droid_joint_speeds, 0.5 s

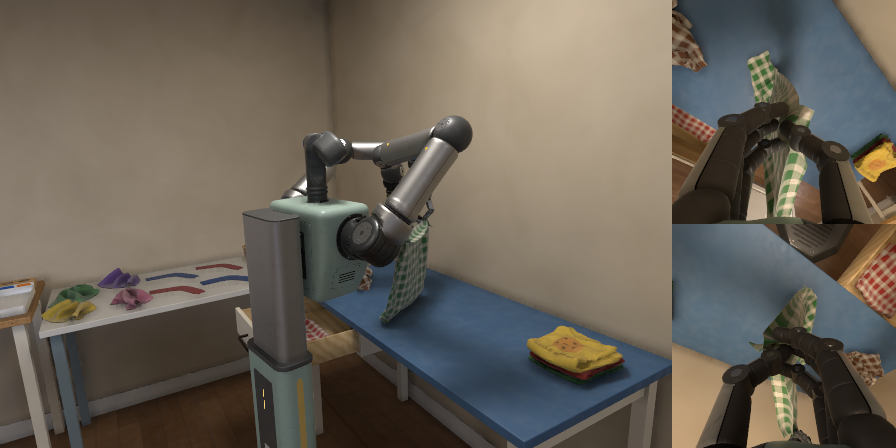R joints 144 20 -99 125 -68 38 83, 370 -27 1191, 15 2 -99, -46 89 -6, 0, tips 0 0 141, 23 -3 142, 0 14 148, -23 -5 141. L joints 132 9 -129 69 -73 46 -97, 637 122 1192, 8 -2 -100, 48 -87 6, 0, tips 0 4 142, 23 -4 144, 0 -13 147, -23 -2 143. Torso joints 752. Base. Camera -669 -1098 1559, 57 80 -21, 81 -59 -5

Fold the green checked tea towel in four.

[0.07, 0.02, -0.02, -0.06, -0.05, 0.05, -0.24, 1.00, 0.000, 0.000, 0.000, 0.000, 0.000, 0.000, 0.000, 0.000, 0.000, 0.000, 0.000, 0.000, 0.06, 0.05, 0.03, 0.02, -0.04, -0.02, 0.09, 1.00, 0.000, 0.000, 0.000, 0.000, 0.000, 0.000, 0.000, 0.000, 0.000, 0.000, 0.000, 0.000, 0.000, 0.000, 0.000, 0.000]
